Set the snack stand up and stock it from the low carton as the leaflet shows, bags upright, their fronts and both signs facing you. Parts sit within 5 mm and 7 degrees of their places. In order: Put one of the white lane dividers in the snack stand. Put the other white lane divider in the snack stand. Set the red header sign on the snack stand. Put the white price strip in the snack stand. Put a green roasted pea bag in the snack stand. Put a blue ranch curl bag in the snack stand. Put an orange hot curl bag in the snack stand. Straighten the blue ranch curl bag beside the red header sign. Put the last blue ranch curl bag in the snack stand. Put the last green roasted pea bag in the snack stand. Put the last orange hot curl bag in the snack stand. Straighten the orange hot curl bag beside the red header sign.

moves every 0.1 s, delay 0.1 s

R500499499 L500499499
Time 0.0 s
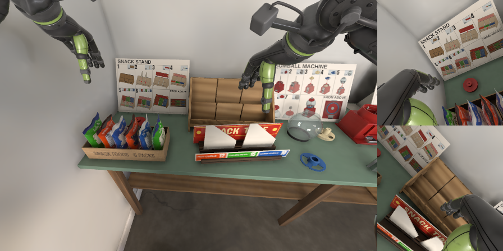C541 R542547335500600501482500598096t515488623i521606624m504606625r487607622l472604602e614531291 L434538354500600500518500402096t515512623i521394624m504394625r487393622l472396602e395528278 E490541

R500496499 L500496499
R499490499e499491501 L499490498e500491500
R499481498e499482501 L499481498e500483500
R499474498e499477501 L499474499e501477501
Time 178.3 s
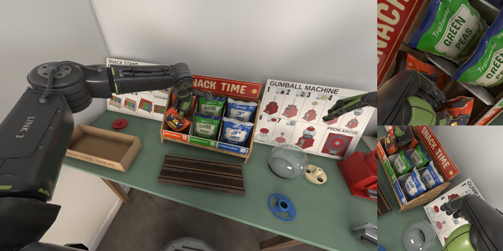C545 R595561306500600500469500595096t515488623i521606624m504606625r487607622l472604602e635547224 L492607373469594488464477410004t519465626i521444625m504447624r488443622l473438609e430542319 E509545

L493504499500500496500
L495501500500501497500
hold
hold
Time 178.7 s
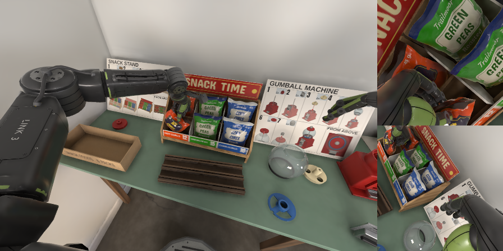C545 R595561306500600500469500595096t515488623i521606624m504606625r487607622l472604602e635547224 L491609372474596488463479410005t519466626i521444625m504448624r488443622l473438609e427543319 E509545

hold
hold
hold
hold
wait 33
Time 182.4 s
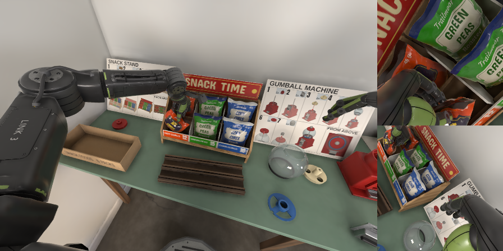C545 R595561306500600500469500595096t515488623i521606624m504606625r487607622l472604602e635547224 L491609372474596488463479410005t519466626i521444625m504448624r488443622l473438609e427543318 E509545

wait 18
L498497501
L499493501
L499488502e503493500
L499484503e502491499
L499481503e503489499
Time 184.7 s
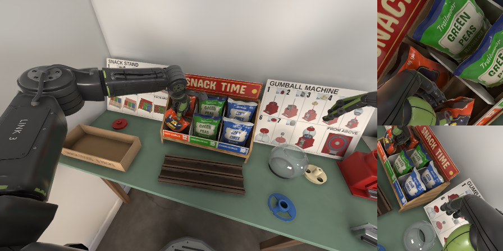C545 R595561306500600500469500595096t515488623i521606624m504606625r487607622l472604602e635547224 L491606373474596488463479410004t519465626i521444625m504447624r488442622l473438609e427541318 E509545

L500479503e503491499
L500478503
L500479502
L499479502
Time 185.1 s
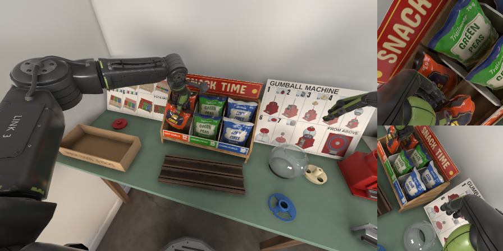C545 R595561306500600500469500595096t515488623i521606624m504606625r487607622l472604602e635547224 L491598374474596488462479410004t519464625i521444625m504446625r488442622l473438609e428537318 E509545

L500479502
L500480501499502500500
L500481499498505501500
L500483496498510501500
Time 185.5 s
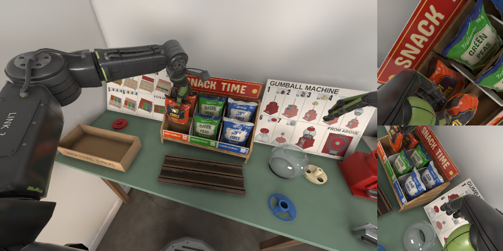C545 R595561306500600500469500595096t515488623i521606624m504606625r487607622l472604602e635547224 L491589375474596488461478411004t518464625i521444625m504446625r488442622l473438609e429534317 E509545

L501484494497513501500
L500485492496515502500
L501484491495517502500e503494499
L500485492496517502500
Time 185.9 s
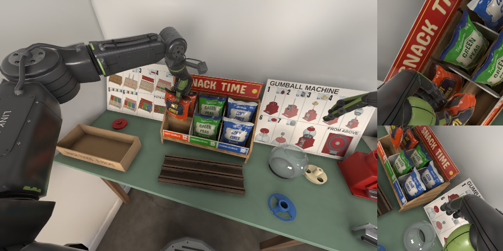C545 R595561306500600500469500595096t515488623i521606624m504606625r487607622l472604602e635547224 L492583373469594488444472422004t518464625i521444625m504446625r488442622l473438609e429532317 E509545

L500487493496515502500
L500491494497511501500
L499494495498507500500
L498496497
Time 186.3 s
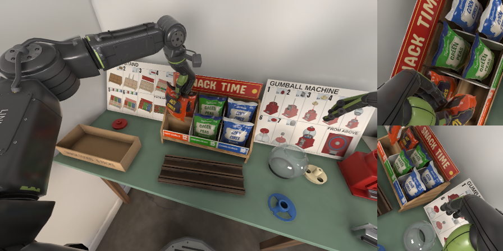C545 R595561306500600500469500595096t515488623i521606624m504606625r487607622l472604602e635547224 L493579371465593490432467435004t518464625i521444625m504446625r488442622l473438609e430532317 E509545

hold
L499499499500500500500
hold
hold
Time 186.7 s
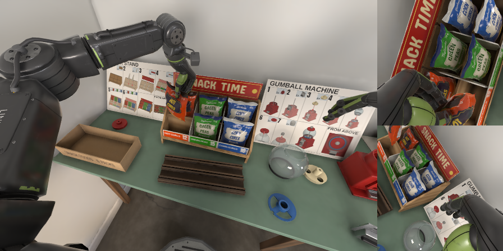C545 R595561306500600500469500595096t515488623i521606624m504606625r487607622l472604602e635547223 L492578370465593490430467437004t518464625i521444625m504446625r488442622l473438609e430531317 E509545

hold
hold
hold
hold
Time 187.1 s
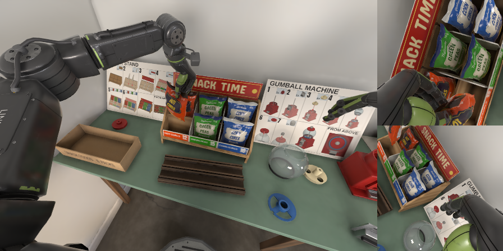C545 R595561306500600500469500595096t515488623i521606624m504606625r487607622l472604602e635547223 L492578370465593490430467437004t518464625i521444625m504446625r488442622l473438609e430532317 E509545

hold
hold
hold
hold
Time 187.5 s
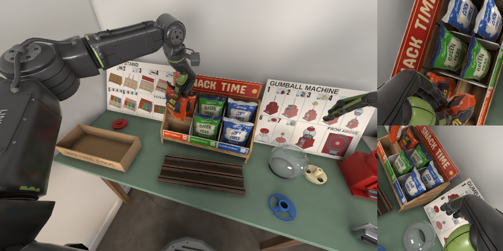C545 R595561306500600500469500595096t515488623i521606624m504606625r487607622l472604602e635547223 L492578370465593490430467437004t518464625i521444625m504446625r488442622l473438609e430532317 E509545

hold
L499500499498500500500
L500502500495500500500
L501504501492499499500
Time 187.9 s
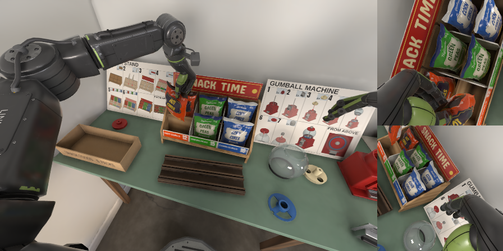C545 R595561306500600500469500595096t515488623i521606624m504606625r487607622l472604602e635547224 L492578370465593488430465438004t518464625i521444625m504446625r488442622l473438609e431532317 E509545

L502505502490499499500
L501504501491500499500
L500503500494500500500
L499500499497500500500
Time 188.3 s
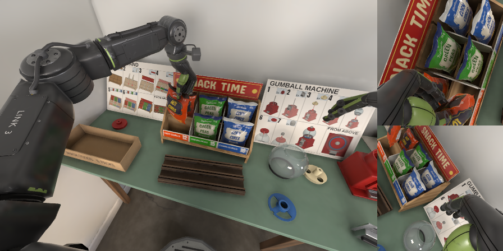C545 R595561306500600500469500595096t515488623i521606624m504606625r487607622l472604602e635547223 L493581371466591476430458442004t518464625i521444625m504446625r488442622l473438609e437535319 E509545

L499499499
hold
hold
L499502499500499499500
